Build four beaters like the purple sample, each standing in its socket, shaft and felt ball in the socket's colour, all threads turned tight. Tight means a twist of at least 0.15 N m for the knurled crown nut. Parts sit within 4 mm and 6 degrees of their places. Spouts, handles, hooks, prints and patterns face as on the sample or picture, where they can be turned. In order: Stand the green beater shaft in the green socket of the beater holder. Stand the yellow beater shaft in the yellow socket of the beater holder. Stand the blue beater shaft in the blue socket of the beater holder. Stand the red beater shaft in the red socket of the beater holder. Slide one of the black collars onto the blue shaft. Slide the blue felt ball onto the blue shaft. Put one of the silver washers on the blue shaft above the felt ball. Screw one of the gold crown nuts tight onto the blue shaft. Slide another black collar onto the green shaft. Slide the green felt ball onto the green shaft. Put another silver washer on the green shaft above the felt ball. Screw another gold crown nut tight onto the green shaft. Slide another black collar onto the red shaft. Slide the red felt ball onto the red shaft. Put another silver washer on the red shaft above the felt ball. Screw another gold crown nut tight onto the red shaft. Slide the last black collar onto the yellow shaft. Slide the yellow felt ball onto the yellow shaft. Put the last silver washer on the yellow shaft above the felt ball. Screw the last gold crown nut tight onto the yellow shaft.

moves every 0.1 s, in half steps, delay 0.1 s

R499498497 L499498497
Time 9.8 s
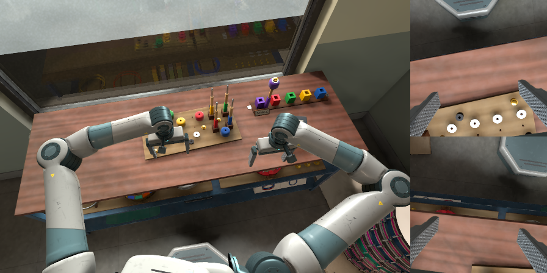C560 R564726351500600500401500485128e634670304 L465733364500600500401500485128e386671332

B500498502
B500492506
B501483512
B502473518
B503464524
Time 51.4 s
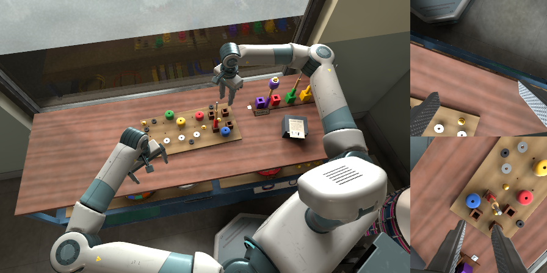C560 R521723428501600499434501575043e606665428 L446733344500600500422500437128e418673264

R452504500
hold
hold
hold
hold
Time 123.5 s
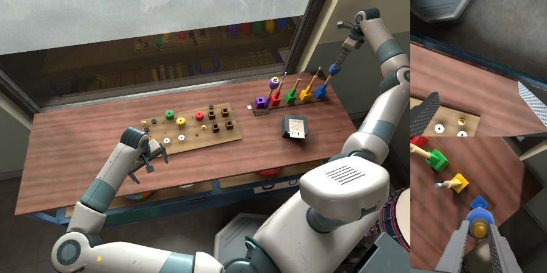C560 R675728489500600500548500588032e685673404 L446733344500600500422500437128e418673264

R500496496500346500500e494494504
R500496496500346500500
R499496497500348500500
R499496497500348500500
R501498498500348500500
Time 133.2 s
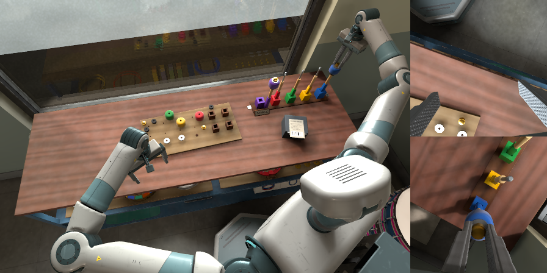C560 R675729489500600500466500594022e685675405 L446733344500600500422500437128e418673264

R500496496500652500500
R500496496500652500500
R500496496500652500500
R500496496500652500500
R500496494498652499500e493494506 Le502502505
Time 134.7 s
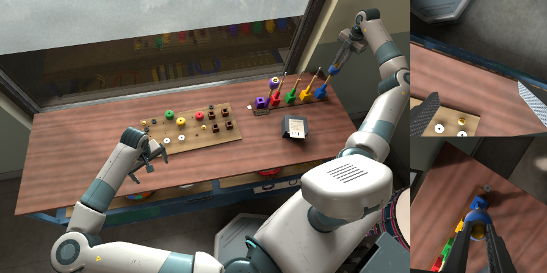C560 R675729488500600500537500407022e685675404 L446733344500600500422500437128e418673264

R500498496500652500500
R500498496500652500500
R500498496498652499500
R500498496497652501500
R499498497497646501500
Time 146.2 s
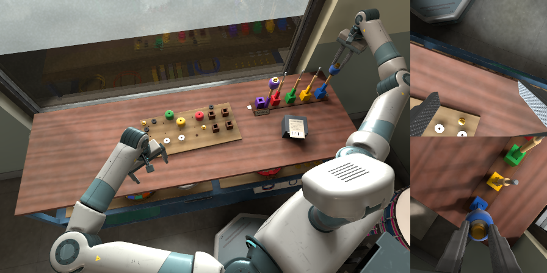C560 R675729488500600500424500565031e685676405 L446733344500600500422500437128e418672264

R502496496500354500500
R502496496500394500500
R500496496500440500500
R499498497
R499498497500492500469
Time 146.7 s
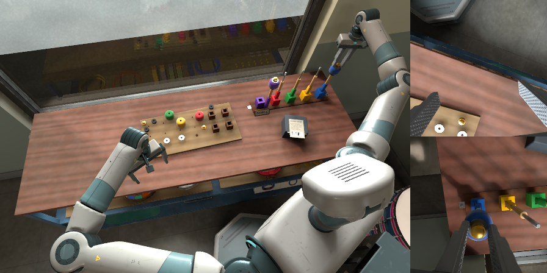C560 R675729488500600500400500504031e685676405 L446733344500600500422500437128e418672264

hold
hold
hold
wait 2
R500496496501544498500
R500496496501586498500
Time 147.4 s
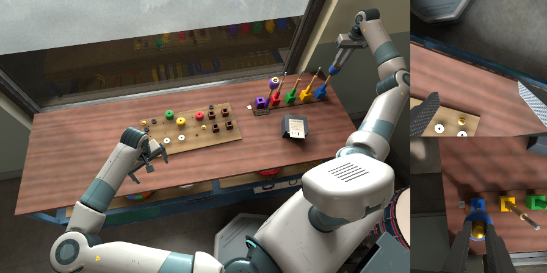C560 R675729488500600500400500503022e685676405 L446733344500600500422500437128e418672264

R500498496501622498500
R502498496500634500500
R502498496500638500500e497496503
R502498496500640500500
R500498496500640500500
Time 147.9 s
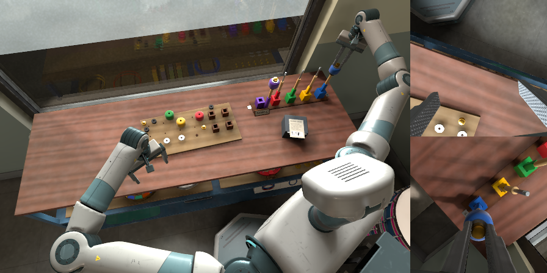C560 R675729488500600500433500575022e685676405 L446733344500600500422500437128e418672264

R500498496500640500500
R500498496498640499500
R500498496498640499500
R500498496498640499500
R500498496498642499500
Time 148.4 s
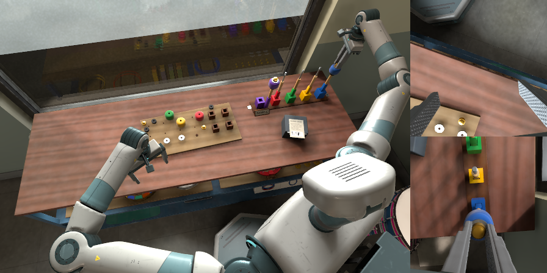C560 R675729489500600500523500597022e685676405 L446733344500600500422500437128e418672264

R500498496500642500500
R500498496500642500500
R498498495500640500500
R498498495500634500500
R498498495500600500500
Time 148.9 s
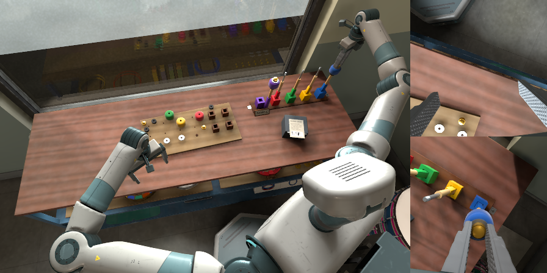C560 R675729488500600500592500538023e685677405 L446733344500600500422500437128e418672264

hold
R499498497500524500500
hold
hold
hold
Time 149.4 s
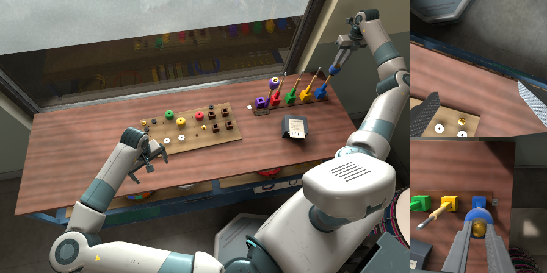C560 R675729488500600500600500505022e684677405 L446733344500600500422500437128e418672264

R499498497502546501500
R499498497502588501500
R499498497502626501500
R500496496500632500500
R499496497500600500500
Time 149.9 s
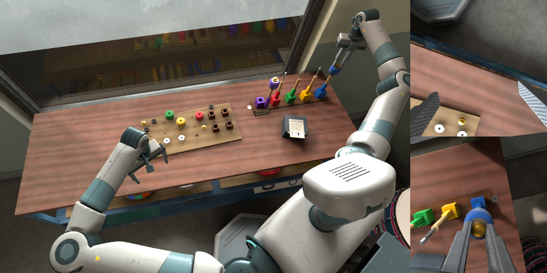C560 R675729488500600500592500462023e685677405 L446733344500600500422500437128e418672264

R499496497500558500500
hold
hold
hold
hold
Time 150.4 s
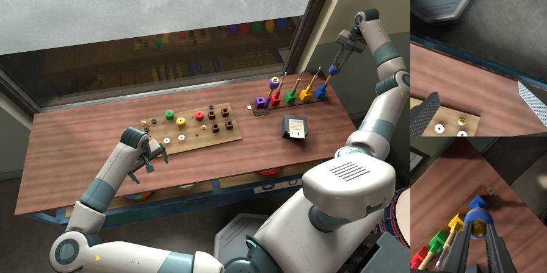C560 R675729489500600500574500433023e684677405 L446733344500600500422500437128e418672264

R500496496500502500517
hold
hold
hold
hold
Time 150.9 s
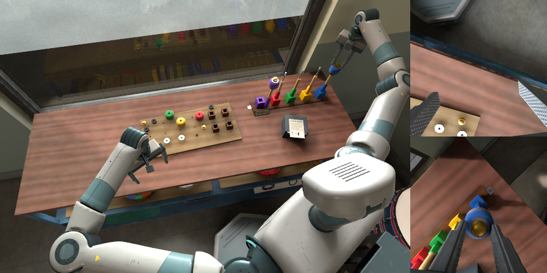C560 R675729488500600500574500433040e684677405 L446733344500600500422500437128e418672264

hold
R485490483
R469482470
R439470458
R410460455502500501504
R388458461
R373460472
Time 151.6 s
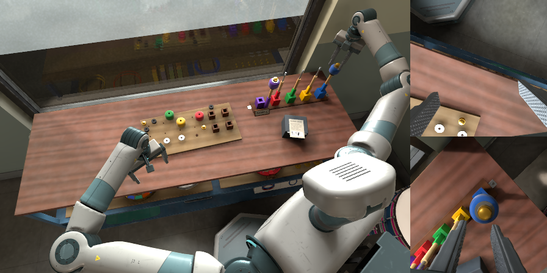C560 R666725483501600500574500432044e688676402 L446733344500600500422500437128e418672264

R363470486
R360480493
R359490497497500501500
R360496499
R360500499
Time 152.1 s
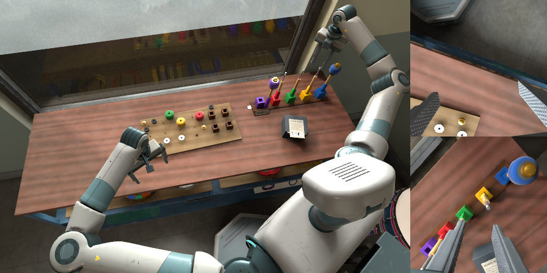C560 R639721481500600500574500432044e677679411 L446733344500600500422500437128e418672264

R362504500e418512547
R365504497e423502542
R375504495e429494536
R397500493e441492528
R421496492e452492522
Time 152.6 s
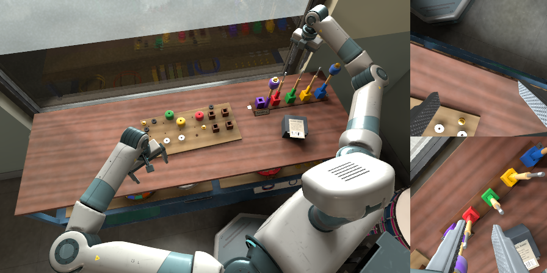C560 R612722481500600500574500432044e662680419 L446733344500600500422500437128e418672264

R454494492
hold
hold
hold
R499498497
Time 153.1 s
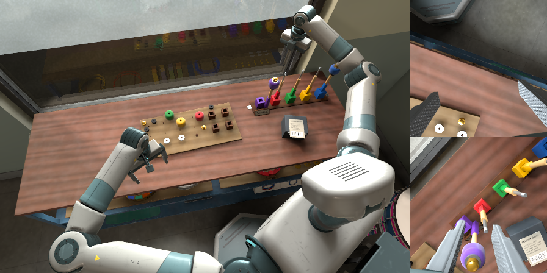C560 R605722481500600500574500432044e659679420 L446733344500600500422500437128e418672264

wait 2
B500501500
B504506501
B510517502
B517530504
B523541506
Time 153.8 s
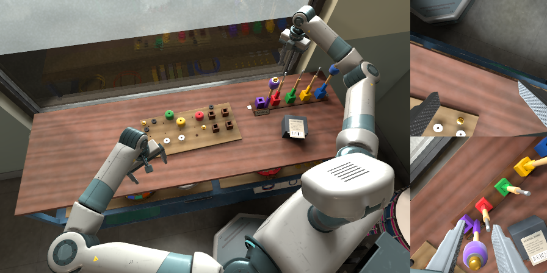C560 R600722480499600500574500433044e651679420 L442732343499600500423499437128e411672262

B528549508
B531554508
B532556508
B531554508
B528549507
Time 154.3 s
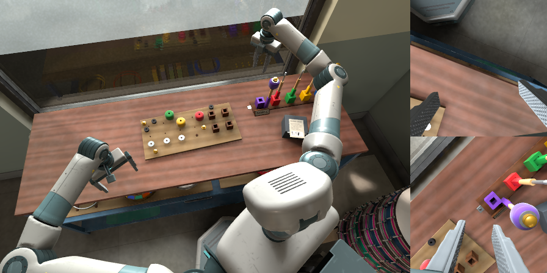C560 R563722475500600500576500435044e616679416 L408733334500600500424500435128e380672252

B524542506
B518532505
B512520504
hold
hold
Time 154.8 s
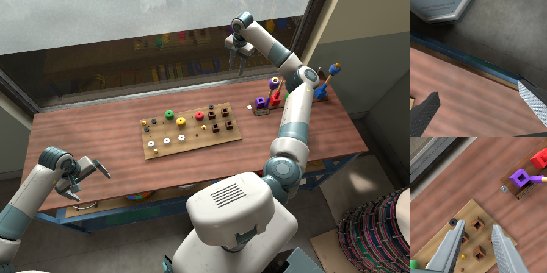C560 R539721471501600500577500436044e598679414 L387734327501600500426500433128e364672246

hold
hold
hold
hold
hold
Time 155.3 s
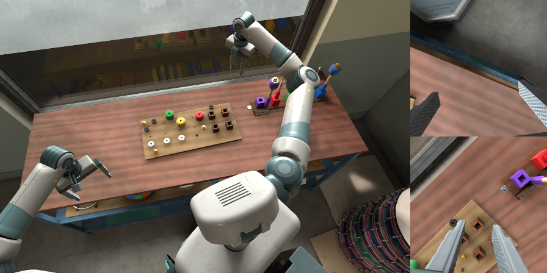C560 R540722472500600500577500436044e598679414 L389733328500600500426500433128e364672246

hold
hold
hold
hold
hold
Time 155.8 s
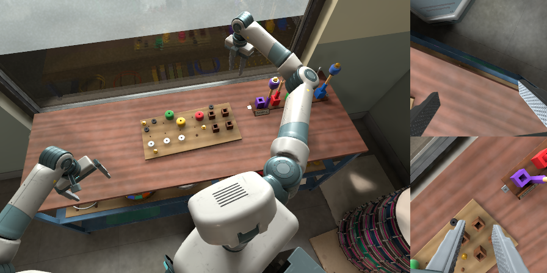C560 R540722472500600500577500436044e598679414 L389733328500600500426500433128e364672246

R497500497
R489516495
R479538494
R461568491
R446592489
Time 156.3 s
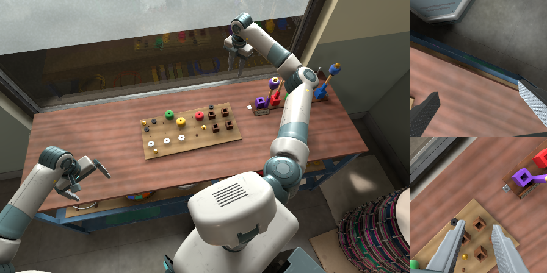C560 R538725472500600500577500436044e597681414 L388733328500600500426500433128e364672246

R436608487
R434618486
R436622487
R438624488502500501500
R440624489
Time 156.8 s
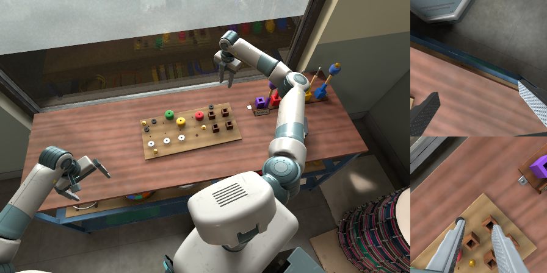C560 R526747470500600499577499436044e590691415 L388733328500600500426500433128e364672246

R440624489
R441618487
R441608487
R448586490
R460562492
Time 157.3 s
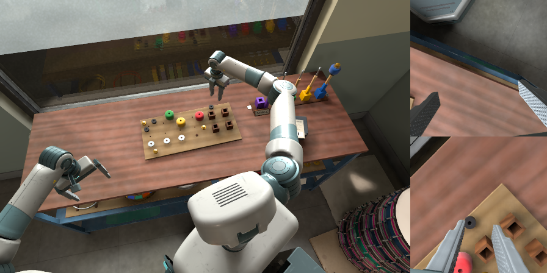C560 R514771468500600500577500436044e580701415 L388733328500600500426500433128e364672246

R474536494
hold
hold
hold
hold
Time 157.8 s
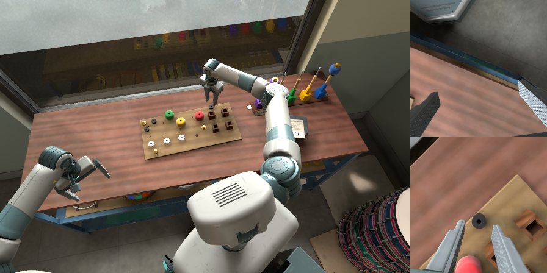C560 R510778468500600500577500436044e577704415 L388733328500600500426500433128e364672246

hold
hold
hold
R503496499
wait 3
R501520498
R502540496
R500556496
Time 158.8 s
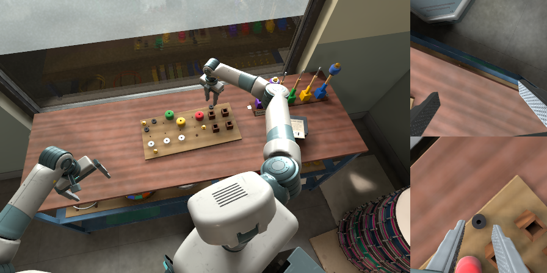C560 R510779468500600500577500436044e577705415 L388733328500600500426500433128e364672246

R499554497
R499542497
R499532497
R502518496
R501510498
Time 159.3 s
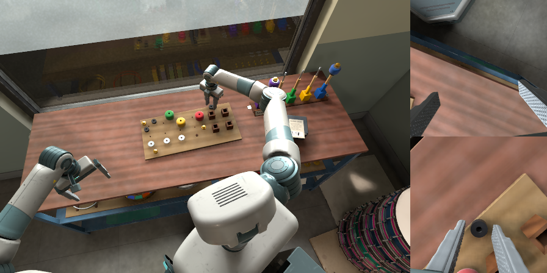C560 R510789468500600500577500436044e576709414 L388733328500600500426500433128e364672246

hold
hold
hold
R501498498500500500460
R501498498500500500460
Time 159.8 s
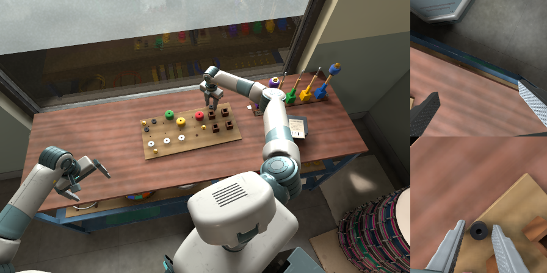C560 R510790468500600500577500436044e576709414 L388733328500600500426500433128e364672246

R501498498500500500460
R501498498500500500490
R502498496500500500490
R502498496500500500490
hold
hold
R501498498
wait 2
R501476498500506500500
R504450500500514500500
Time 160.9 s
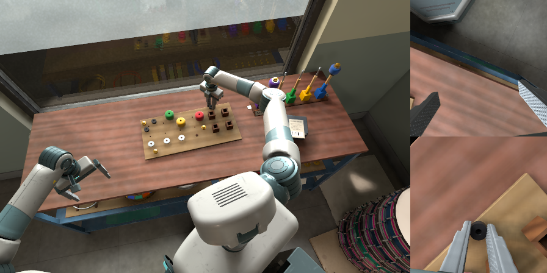C560 R510790467500600500577500436025e576709414 L388733328500600500426500433128e364672246

R516414502500526500500
R534388507500534500500
R556376512500540500500
R573376517500544500500
R588382518500546500500
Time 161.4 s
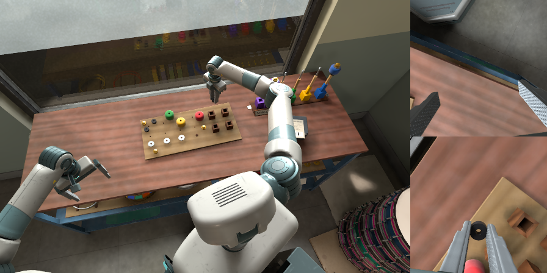C560 R517770470500600501561501420025e584700415 L388733328500600500426500433128e364672246

R596388519498546499500
R605394519498544499500
R610402517498544499500
R616408517500544500500
R621414517501544498500
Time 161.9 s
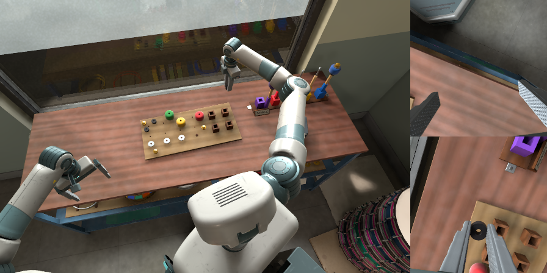C560 R537750474500600500533500406025e597691413 L388733328500600500426500433128e364672246

R624418514501544498500
R627422512501544498500
R630428510500546500500
R634434509500546500500
R637438508500546500500
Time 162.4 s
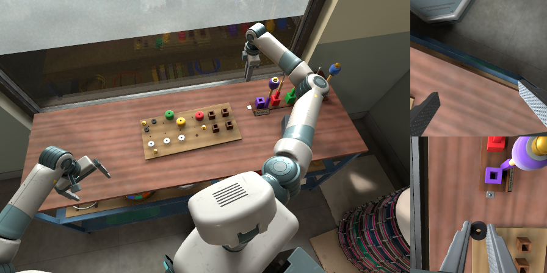C560 R563735477500600500503500400025e611683408 L388733328500600500426500433128e364672246

R638444506500544500500
R640450505500544500500
R641456503501544498500
R644462502501544498500
R645468498499544497500
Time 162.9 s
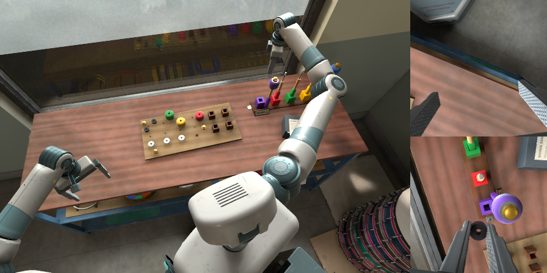C560 R590726478500600500473500404025e622677401 L388733328500600500426500433128e364672246

R647476499500544500500
R645484498500546500500
R641494499501546498500
R633504502501544498500
R606512504501544498500
